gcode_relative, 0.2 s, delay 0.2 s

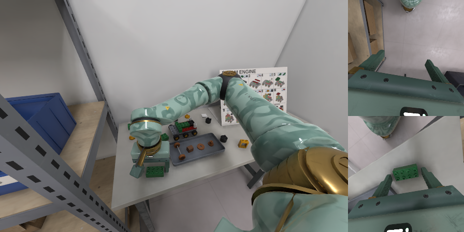R 420 -159 29, -1 0 -100, 65 76 -1, 78. L 225 463 152, 0 -1 -100, -86 50 0, 110. Base. Head -42 36. Camera 205 -58 428, 60 -54 -59, -67 -74 0

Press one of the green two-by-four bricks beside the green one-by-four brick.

T1 G91 G1 X-0.2 Y-0.6 Z-3.9
